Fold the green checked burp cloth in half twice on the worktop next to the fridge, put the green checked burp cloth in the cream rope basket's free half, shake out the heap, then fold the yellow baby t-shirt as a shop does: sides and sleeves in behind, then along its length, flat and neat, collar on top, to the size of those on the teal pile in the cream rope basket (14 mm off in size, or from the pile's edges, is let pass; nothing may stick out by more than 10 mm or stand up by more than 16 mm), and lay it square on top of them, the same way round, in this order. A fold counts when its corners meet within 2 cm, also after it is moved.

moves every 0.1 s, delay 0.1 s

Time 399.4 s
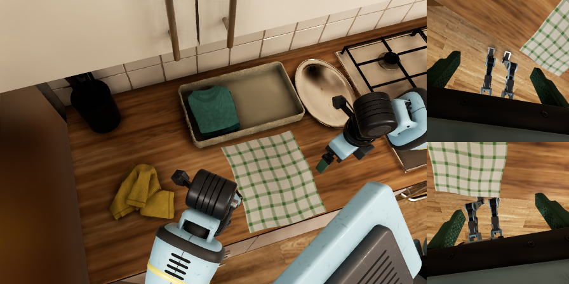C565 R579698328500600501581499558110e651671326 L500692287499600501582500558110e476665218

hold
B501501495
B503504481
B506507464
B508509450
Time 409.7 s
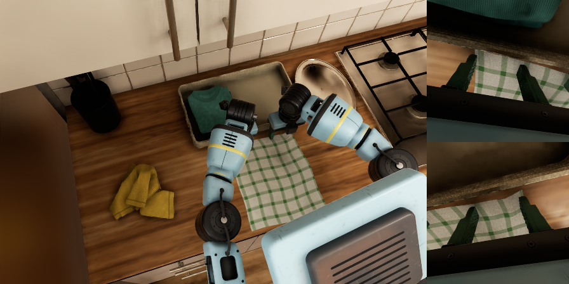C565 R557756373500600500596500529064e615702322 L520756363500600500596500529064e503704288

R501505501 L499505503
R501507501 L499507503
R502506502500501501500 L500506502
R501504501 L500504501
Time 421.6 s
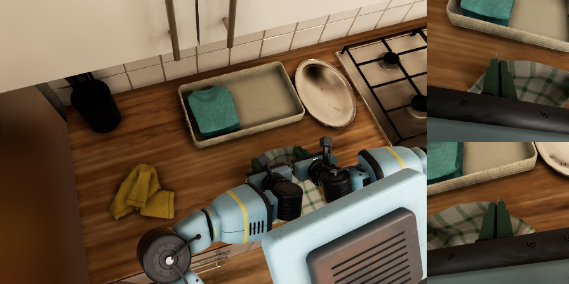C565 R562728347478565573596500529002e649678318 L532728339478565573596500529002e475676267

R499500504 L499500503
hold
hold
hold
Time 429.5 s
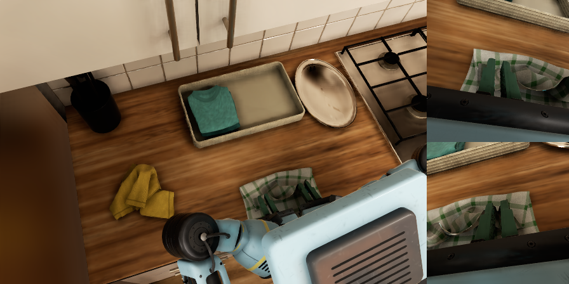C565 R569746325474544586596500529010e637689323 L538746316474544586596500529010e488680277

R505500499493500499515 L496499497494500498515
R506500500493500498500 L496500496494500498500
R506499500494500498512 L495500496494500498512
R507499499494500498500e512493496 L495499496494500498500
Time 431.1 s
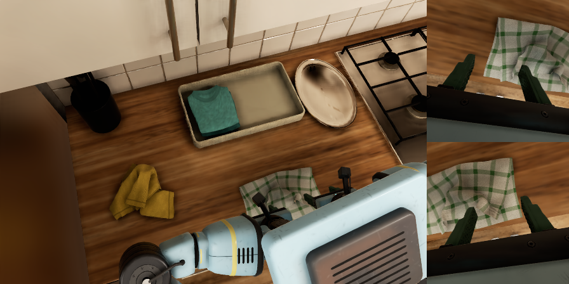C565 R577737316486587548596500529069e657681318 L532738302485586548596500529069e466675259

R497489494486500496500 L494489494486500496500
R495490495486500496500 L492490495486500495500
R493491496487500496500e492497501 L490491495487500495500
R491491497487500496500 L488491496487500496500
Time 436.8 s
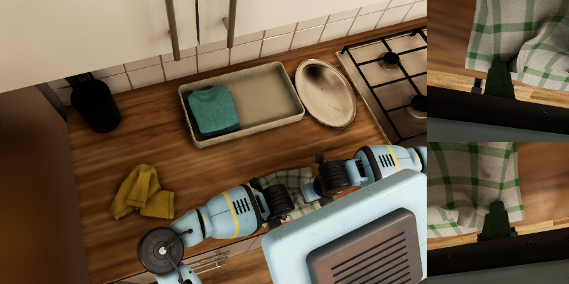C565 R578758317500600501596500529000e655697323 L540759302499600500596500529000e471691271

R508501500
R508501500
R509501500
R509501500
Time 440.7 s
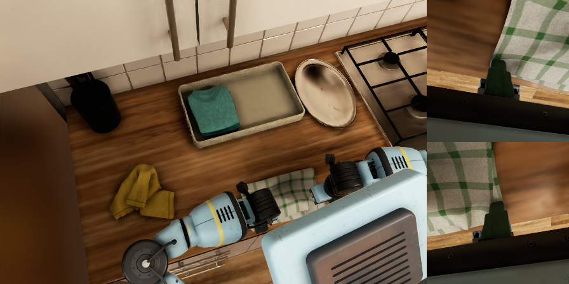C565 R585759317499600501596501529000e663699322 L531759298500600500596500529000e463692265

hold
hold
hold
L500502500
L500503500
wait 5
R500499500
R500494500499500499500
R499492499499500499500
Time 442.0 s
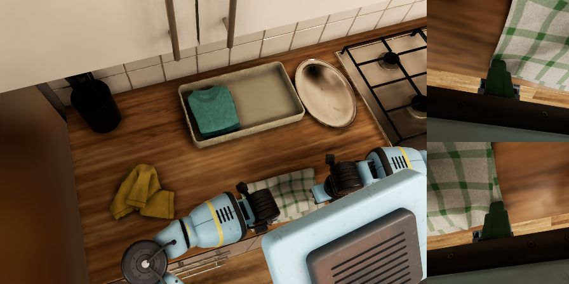C565 R585759317500600501596500529000e663698322 L531759298499600500596500529000e462692264

R497492497
R494495493
R492498490
R490500488
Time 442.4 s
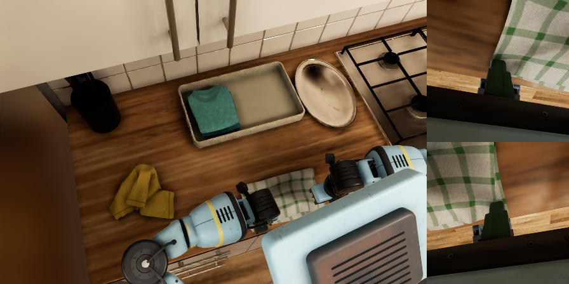C565 R584756315500600500596500529000e661697322 L531759298499600500596500529000e462692264

R490501489
R493504493
R496506496
R498507498
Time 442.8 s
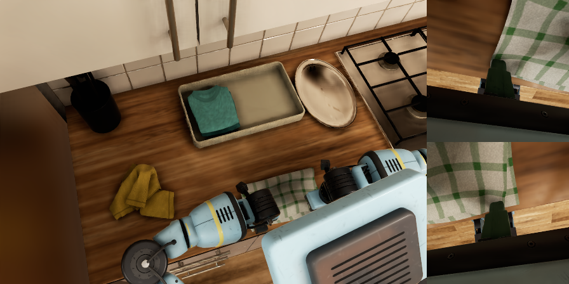C565 R580756311501600500596500529000e657697323 L531759298499600500596500529000e462692264

R499506499
R500504500
hold
hold
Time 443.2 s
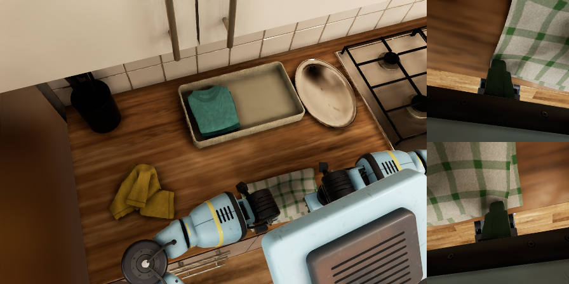C565 R580759310500600500596500529000e656698323 L531759298499600500596500529000e462692264

hold
hold
R500501500
hold
R500502500
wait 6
R501501501
R502501501
R504501502
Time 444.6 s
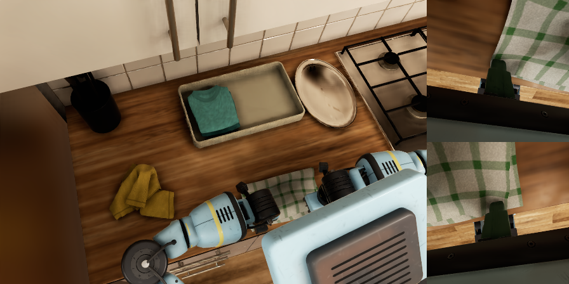C565 R580759310500600500596500529000e656698323 L531759298499600500596500529000e462692264

R506501503
R507501503
R508501503
R508501503
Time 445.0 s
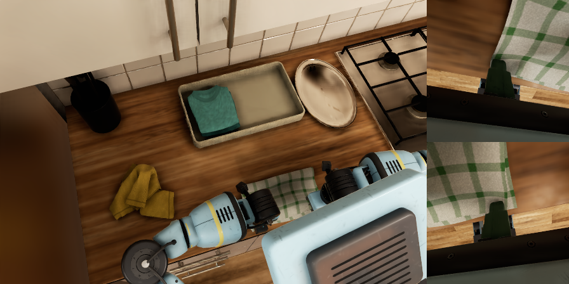C565 R583759311500600500596500529000e659698323 L531759298499600500596500529000e462692264

R507501504
R506501504
R506501504
R505501503
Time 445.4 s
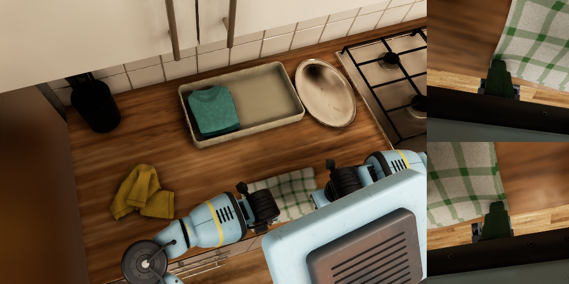C565 R586759313500600500596500529000e662699322 L531759298500600500596500529000e462692264

R503501502
R502501501
hold
hold
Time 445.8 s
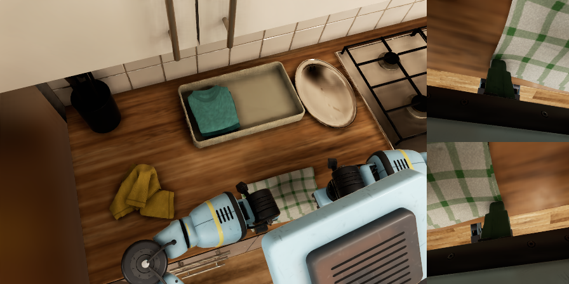C565 R587759313500600500596500529000e664699321 L531759298500600500596500529000e462692264

hold
R499492501 L499494500
R498483502500500499510 L498485501500500500510
R495478502500500500508 L495476501500500499507
R492479502500500500515 L491473500500500500509
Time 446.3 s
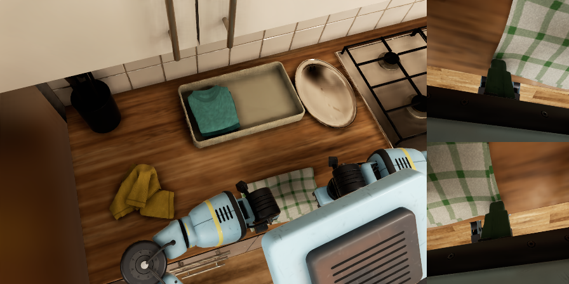C565 R587756314501600500596499529002e663698321 L531756298500600500596500529003e462691264

R488482504 L484474499
R483486506500500500512 L477477499499500500516
R479489508 L471480499e484494478
R477491508500500500511 L467481499500500500508e483495475
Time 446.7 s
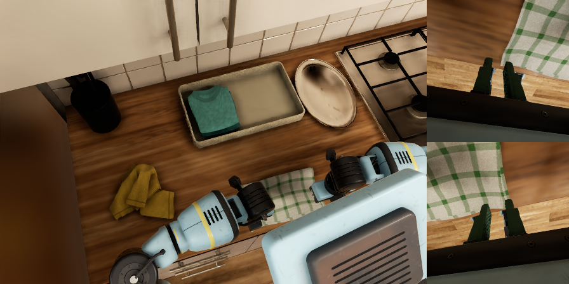C565 R583748315501600500596499529024e658694322 L525746298500600500596500529019e458688257

R476493508 L466482498e483499475
R476496508501500500509 L466483498500500500511e485501477
R477498507 L468483499
R478501506500500500510 L469483500500500500512
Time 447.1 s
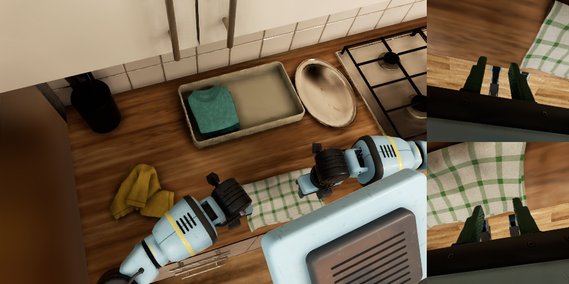C565 R571744319501600500596499529048e648692323 L509737297500600500596500529040e451687247

R478502506 L470484500
R477502506500500501507e478499500 L469485500500500501508
R479502505e480498499 L472488500
R481502504500500500503 L476490500500500500504
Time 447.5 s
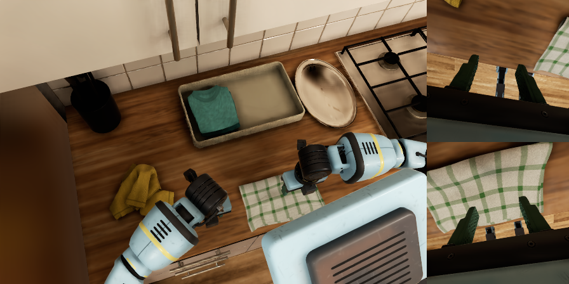C565 R561745321501600500596499529065e638692324 L495730297500600500596500529060e446688239

R486502503 L481492501e497498491
R490502502 L487495501
L494498500
hold
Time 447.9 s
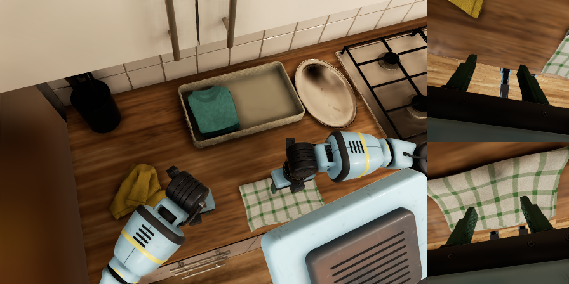C565 R555745323501600499596499529068e632692323 L487726298500600500596500529064e444688235

R500500501 L500500500
hold
hold
R499504500501501500500
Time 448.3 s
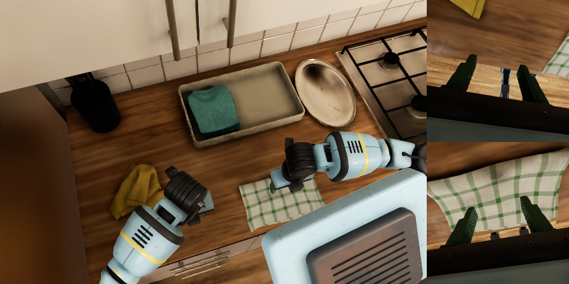C565 R554746323501600500596499529068e631692323 L486726297500600500596500529064e444688234

R499508500
R498512500500502501500
R498514500500503501500
R498515500500503500500
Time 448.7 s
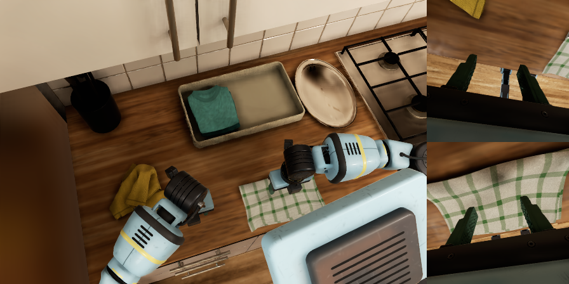C565 R554749323500600500596500527068e631694324 L486726297500600500596500529064e444688234

R498515500500502500500
R499514500
R500513499500501501500
R501509500
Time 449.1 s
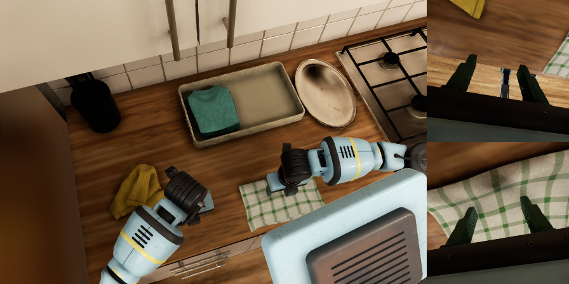C565 R553755323500600500597500524068e630697324 L486726297500600500596500529064e444688234

R501506501
hold
hold
hold
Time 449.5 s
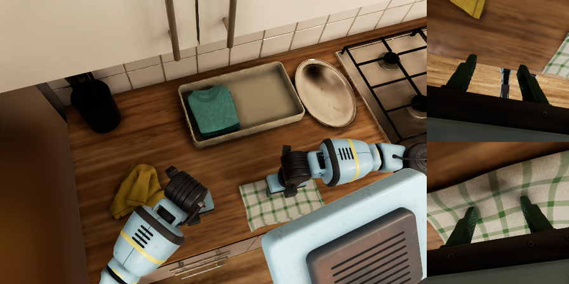C565 R553758323499600500597501523068e631699325 L486726297500600500596500529064e444688234

R499501500
R499502500
R500504499
R500504500
R500504500
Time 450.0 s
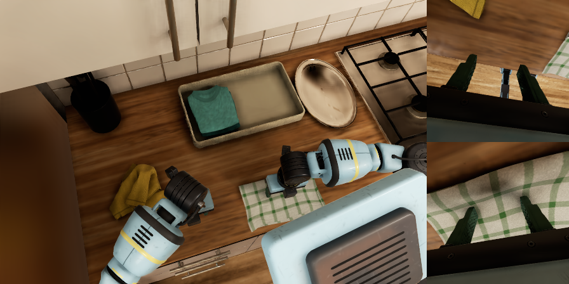C565 R553759323499600500597501523068e631699325 L486726297500600500596500529064e444688234

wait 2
R501504500500500500500
R501504500500500500495
hold
R500504500
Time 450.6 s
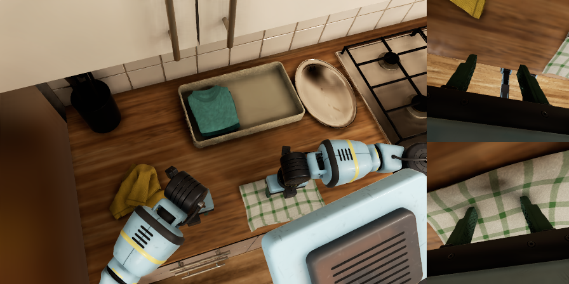C565 R553759323499600501597500523064e631699325 L486726297500600500596500529064e444688234

hold
R500504500500500500495
hold
hold
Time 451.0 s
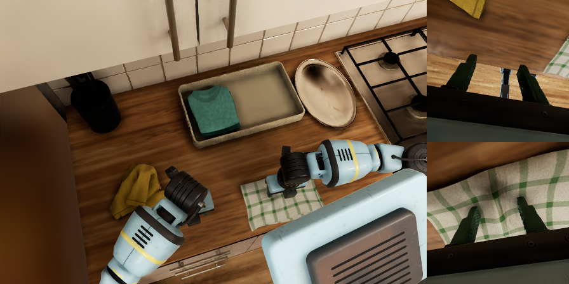C565 R553759323499600501597500523059e631699325 L486726297500600500596500529064e444688234

hold
R500503500500500500494
hold
R500504500
hold
R501504500499500500496
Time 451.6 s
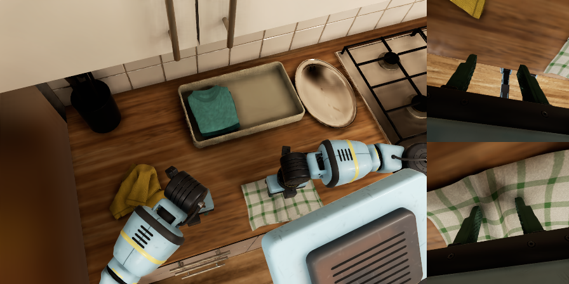C565 R553759323499600501597500523053e631699325 L486726297500600500596500529064e444688234

hold
hold
hold
R500504500500500500494
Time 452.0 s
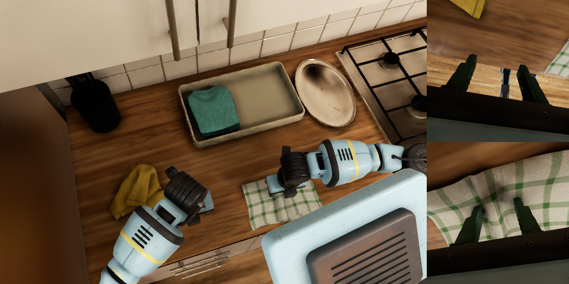C565 R553759323499600500597501523049e631700325 L486726297500600500596500529064e444688234

hold
R500503500
hold
R500504500500500500495
hold
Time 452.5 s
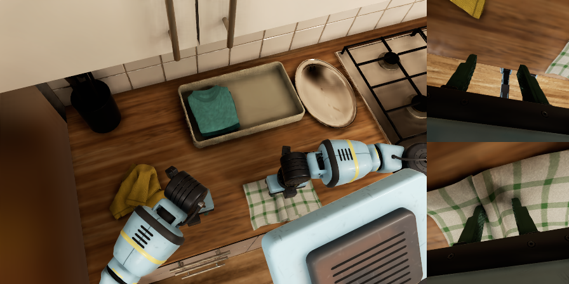C565 R553759323499600501597500523038e631699325 L486726297500600500596500529064e444688234

hold
hold
R500503500500500500495
hold
R500504500
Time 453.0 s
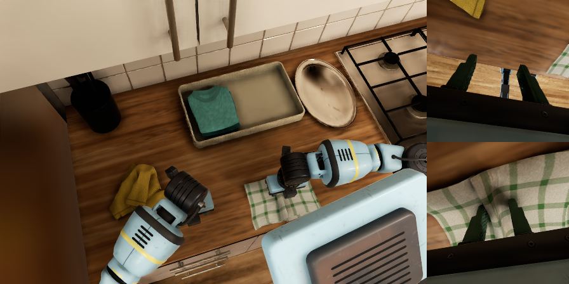C565 R553759323499600501597500523034e631699325 L486726297500600500596500529064e444688234

hold
R500504500500500500495
hold
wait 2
R500503500499500500495
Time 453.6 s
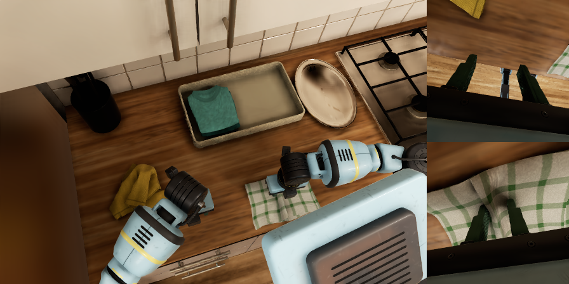C565 R553759323499600501597500523029e631699325 L486726297500600500596500529064e444688234

hold
hold
R500504500
R500504500500500500495
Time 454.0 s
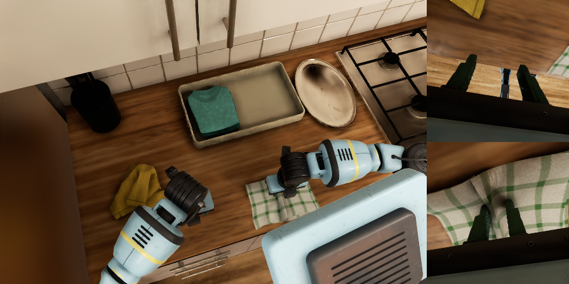C565 R553759323499600500597501523024e631700325 L486726297500600500596500529064e444688234

hold
hold
hold
R500503500500500500494
hold
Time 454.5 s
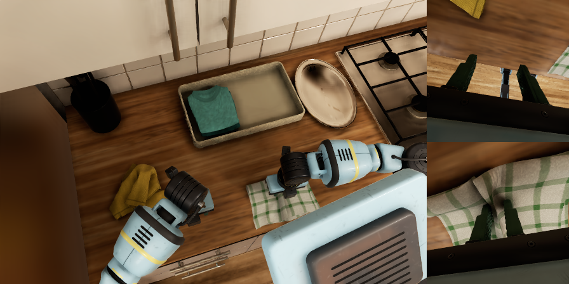C565 R553759323499600500597501523015e631700325 L486726297500600500596500529064e444688234

R501504501
hold
R501504501500500499495
L500500501
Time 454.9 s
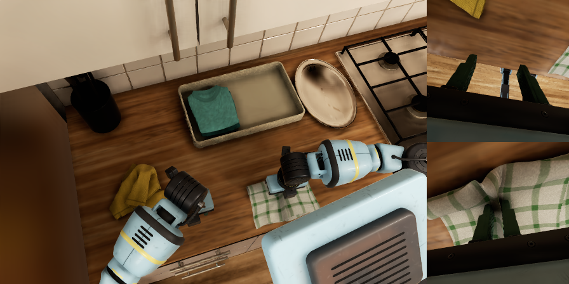C565 R553759323499600501597501523010e631700325 L486726297500600500596500529064e444688234

hold
hold
R501503501500500500497
hold
R501504500500500500504
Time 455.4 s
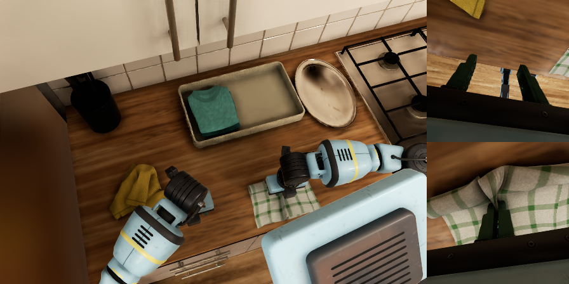C565 R553759323499600501597501523003e630700325 L486726297500600500596500529064e444688234

hold
R501504501500500499495
hold
hold
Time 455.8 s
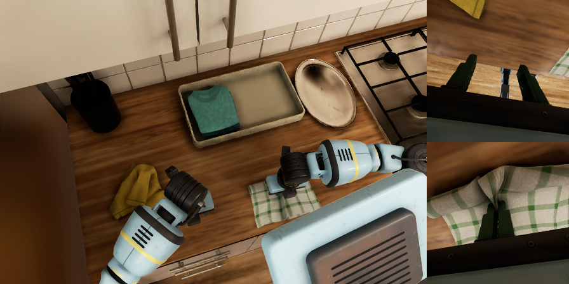C565 R553759323499600501597501524002e630700325 L486726297500600500596500529064e444688235

hold
hold
R501503500
hold
R501504501
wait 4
R501501501
R501497500
R501492500
R501489500
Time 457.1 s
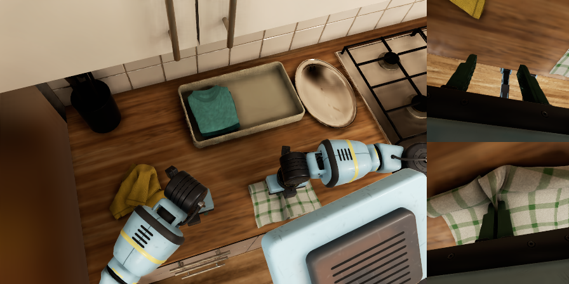C565 R553759323500600501597500524002e630699325 L486726298500600500596500529064e444688235

R500488500
R500488500
R500487500
R500487500
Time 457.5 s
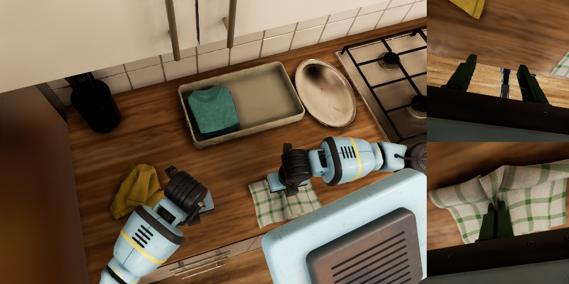C565 R553754323500600501597500523002e631697324 L486726298500600500596500529064e444688234

R500488500499500500500
R500489500
R500489500
R500490500
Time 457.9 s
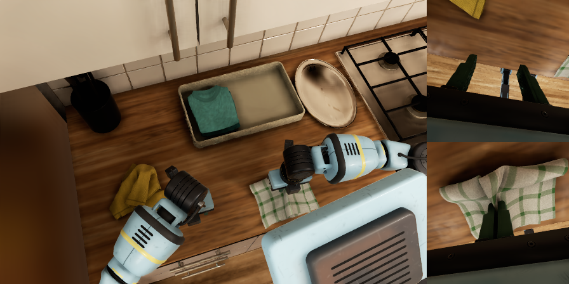C565 R553748323500600500597500524002e631695324 L486726298500600500596500529064e444688234

R500493500
R500496500
R500498500
hold
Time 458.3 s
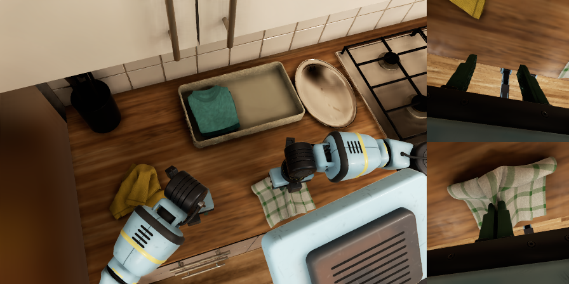C565 R553745323500600500597500524002e631693324 L486726298500600500596500529064e444688234

hold
L505502500501503500503
L511504500503506500508
L516506500505509500500
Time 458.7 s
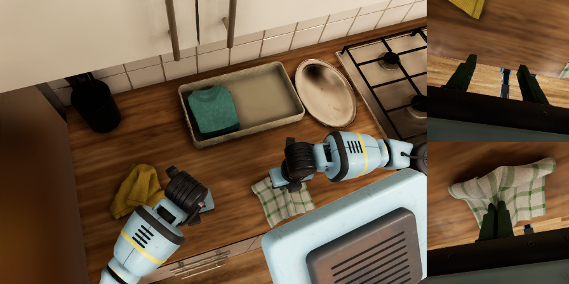C565 R553745323500600500597500524002e631693323 L487726298500600501596500527066e444688235

L519508500506511500505
L521509500506512500500
L522508500506513500505
L522509500507513500500
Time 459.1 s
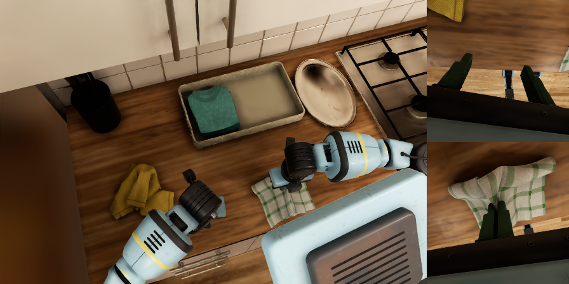C565 R553745323500600500597500524002e631693323 L495729298500600509599499512077e444689236

L522510500507512500505
L522509500506512500500e502500505
L523509500506513500505e503499506
L523510500507512500500e502500505
